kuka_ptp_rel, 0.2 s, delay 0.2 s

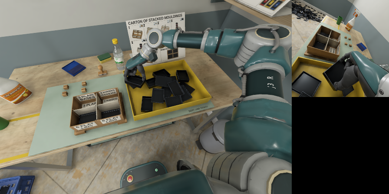R joints 99 46 -107 93 125 -51 -37, 529 -73 144, -15 4 -99, 28 96 0, 48, tips 8 3 124, 19 89 126, 6 44 74, -10 40 66, -21 39 60. Torso joints 647. Base. Camera 122 -23 577, 55 -15 -83, -26 -97 0

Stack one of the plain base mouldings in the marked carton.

PTP_REL {A1 -1.79, A2 -6.51, A3 2.44, A4 -2.79, A5 -0.32, A6 -1.70, A7 -3.74}
GRIP(67.5)
